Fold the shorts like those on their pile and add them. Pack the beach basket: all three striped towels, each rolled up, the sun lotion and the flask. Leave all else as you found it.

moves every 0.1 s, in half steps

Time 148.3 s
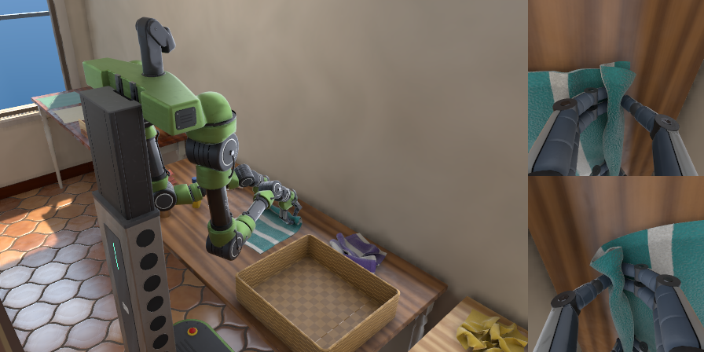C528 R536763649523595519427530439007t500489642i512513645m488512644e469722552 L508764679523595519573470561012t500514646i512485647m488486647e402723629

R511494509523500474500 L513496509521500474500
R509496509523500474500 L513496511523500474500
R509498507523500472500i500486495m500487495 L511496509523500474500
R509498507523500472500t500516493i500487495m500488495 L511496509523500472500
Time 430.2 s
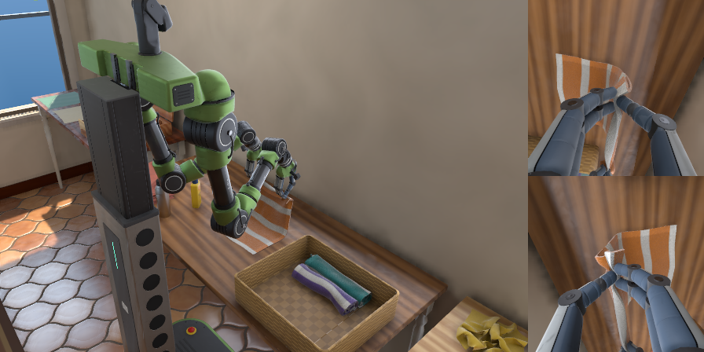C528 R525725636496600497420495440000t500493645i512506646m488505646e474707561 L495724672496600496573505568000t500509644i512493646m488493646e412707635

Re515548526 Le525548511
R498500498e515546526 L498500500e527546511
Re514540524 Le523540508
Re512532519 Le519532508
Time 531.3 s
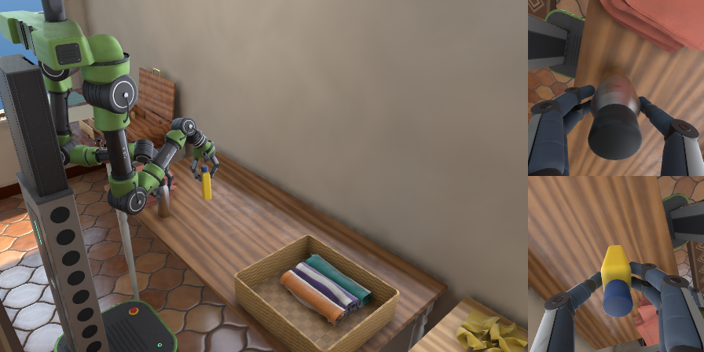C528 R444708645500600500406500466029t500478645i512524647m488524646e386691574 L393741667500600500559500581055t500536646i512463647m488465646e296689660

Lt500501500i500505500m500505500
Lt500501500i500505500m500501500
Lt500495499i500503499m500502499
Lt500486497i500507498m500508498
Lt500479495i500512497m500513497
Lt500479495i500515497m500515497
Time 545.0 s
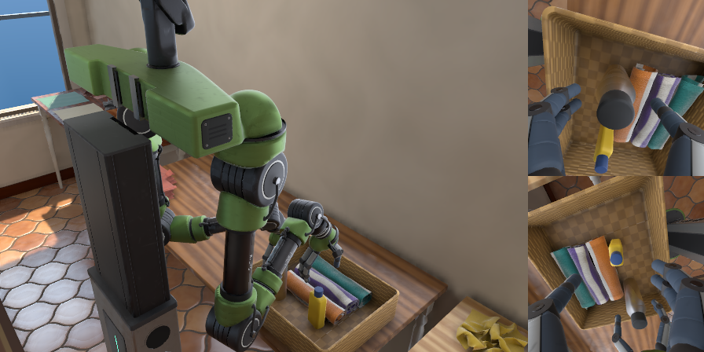C528 R546711507500600500412500453099t500442646i512558647m488558647e484690434 L517730538500600500567500575098t500558645i512443647m488443647e420691531

R501452494500510498500 L498418500500498500500
R501454492500510498500 L496418502500496500500
R501458492500510498500 L494418503
R501462490500510498500 L491422505500494500500
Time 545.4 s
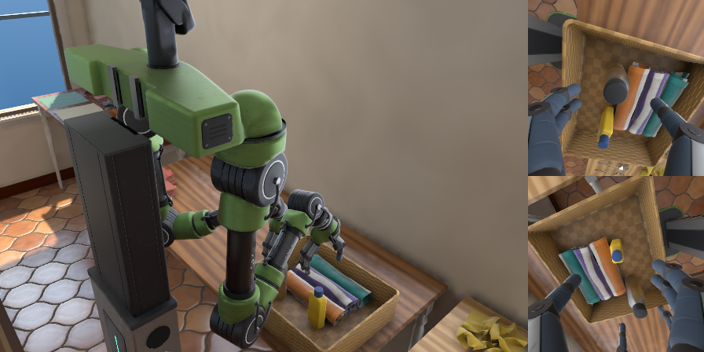C528 R546704506501600500409501458099t500441646i512558647m488558647e486690437 L516717539500600500565500576098t500558645i512443647m488443647e424691531

R501468490500510498500 L487428513500494500500
R499474490502510496500 L478434520502490498500
R501478492502510496500 L466442533504490498500
R501480492503510494500 L455446544504488496500
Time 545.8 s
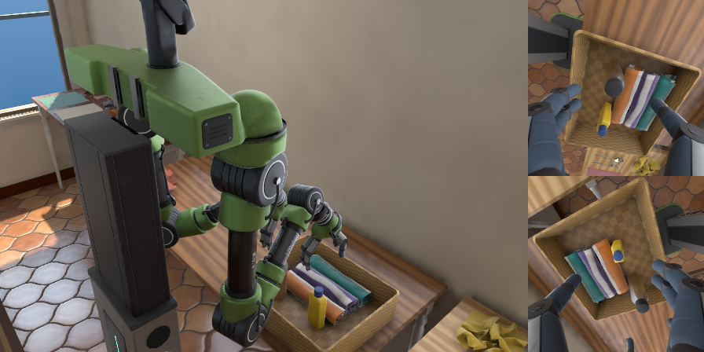C528 R547700505503600501407503463099t500441646i512558647m488558647e487690438 L514705542501600501562499579098t500558645i512443647m488443647e426691531

R501482492500508496500 L449456549504488498500
R499486492500508496500 L446464553504488498500
R499488492500508496500 L446472553504488498500
R499490492500508496500 L448476553504488498500
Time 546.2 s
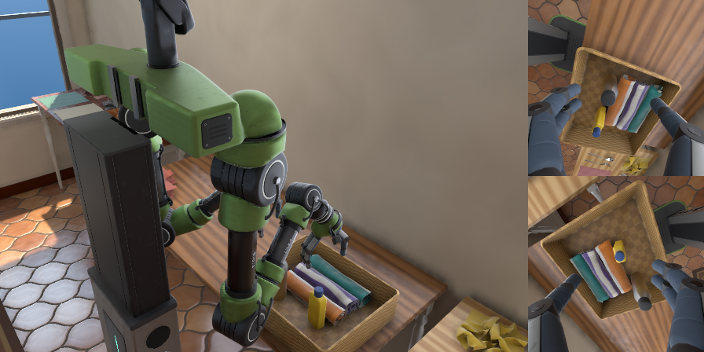C528 R547697504505600502405505468099t500441646i512558647m488558647e487690438 L506699550502600503557496582098t500558645i512443647m488443647e422691531

R499492492500506498500 L446482553504486498500
R499494494500506498500 L446484553504486498500
R499496494500506498500 L451490547504488498500
L460494538504492498500
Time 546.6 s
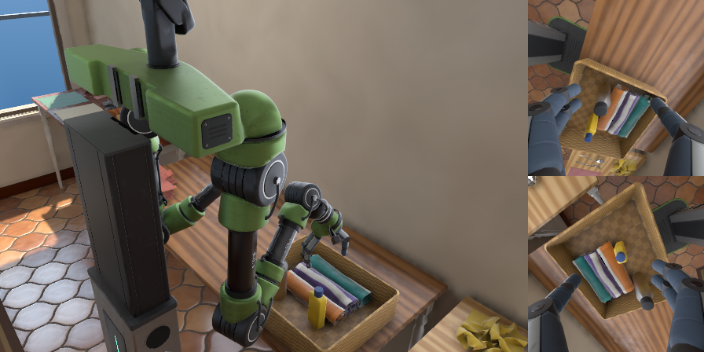C528 R547696503506600502405506471099t500441646i512558647m488558647e487690438 L498697558503600505551495586098t500558645i512443647m488443647e417691530

L474498521
L485498510
hold
hold
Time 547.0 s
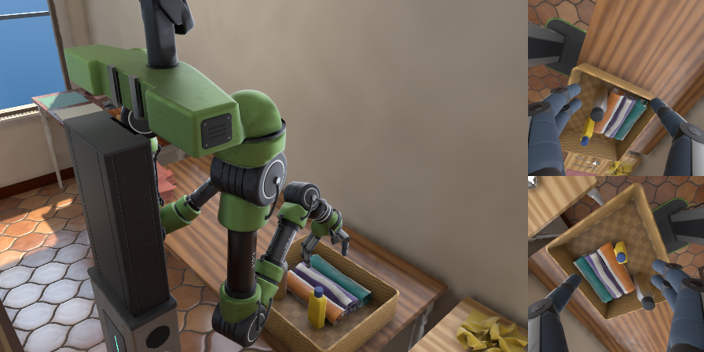C528 R547696502507600501404507472099t500441646i512558647m488558647e487690438 L494696562503600506549493587098t500558645i512443647m488443647e414691529

hold
hold
hold
hold
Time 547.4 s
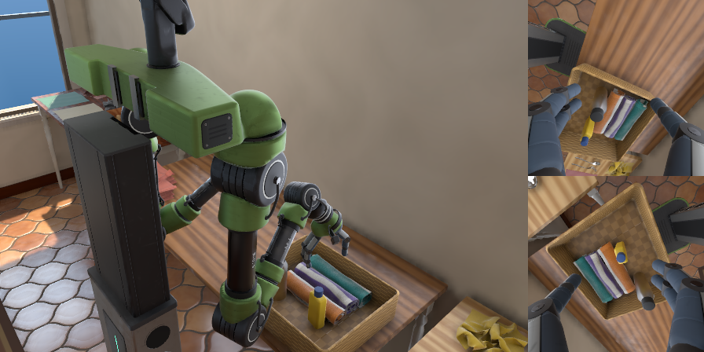C528 R547696502507600501404507472099t500441646i512558647m488558647e487690438 L494696562503600506549493587098t500558645i512443647m488443647e414691529

hold
hold
hold
hold
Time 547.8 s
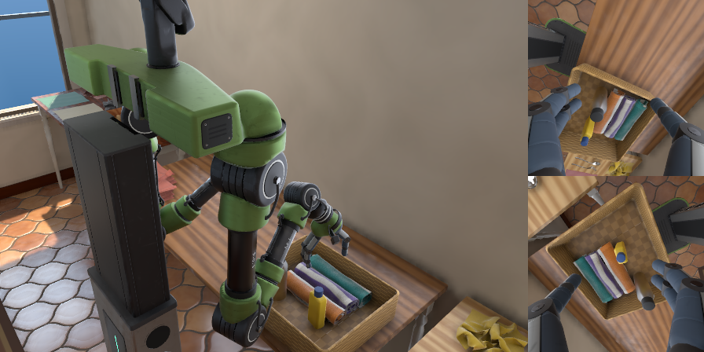C528 R547696502507600501404507472099t500441646i512558647m488558647e487690438 L494696562503600506549493587098t500558645i512443647m488443647e414691529

done
